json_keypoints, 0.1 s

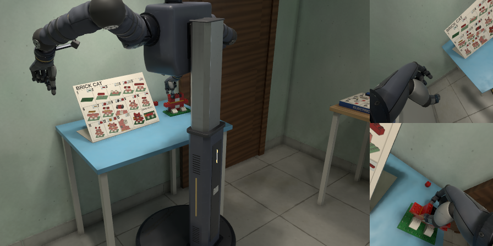R 366 -375 114, 0 0 -100, 92 -39 0, 16, tips 15 24 124, 16 65 126, 6 45 62, -10 43 56, -22 42 51. L 291 450 373, 0 0 -100, -94 34 0, 31, tips 15 -15 124, 15 -78 125, 6 -43 74, -10 -40 66, -21 -40 59. Base. Camera -778 1125 722, 52 -76 -39, -82 -57 -1
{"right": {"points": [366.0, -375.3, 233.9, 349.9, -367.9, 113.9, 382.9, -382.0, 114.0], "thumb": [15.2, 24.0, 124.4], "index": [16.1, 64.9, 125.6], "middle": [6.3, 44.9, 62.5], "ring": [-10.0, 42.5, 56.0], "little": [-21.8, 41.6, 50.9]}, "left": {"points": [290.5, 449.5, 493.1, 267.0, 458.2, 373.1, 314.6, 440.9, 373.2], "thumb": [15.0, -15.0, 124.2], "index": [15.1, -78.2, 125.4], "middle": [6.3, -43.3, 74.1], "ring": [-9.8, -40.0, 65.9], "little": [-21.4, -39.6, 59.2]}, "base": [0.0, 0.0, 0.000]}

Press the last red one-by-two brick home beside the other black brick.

{"right": {"points": [365.5, -377.4, 232.2, 356.3, -372.9, 112.1, 375.5, -381.6, 112.2], "thumb": [16.3, 40.9, 120.3], "index": [17.7, 48.4, 120.4], "middle": [6.2, 45.0, 62.5], "ring": [-10.1, 42.8, 55.9], "little": [-21.3, 41.2, 51.0]}, "left": {"points": [290.7, 449.0, 493.3, 267.1, 457.8, 373.3, 314.9, 440.4, 373.4], "thumb": [15.0, -15.1, 124.2], "index": [15.2, -77.7, 125.4], "middle": [6.3, -43.3, 74.2], "ring": [-9.9, -39.9, 65.5], "little": [-21.2, -39.6, 59.3]}, "base": [-0.1, 0.0, 0.000]}
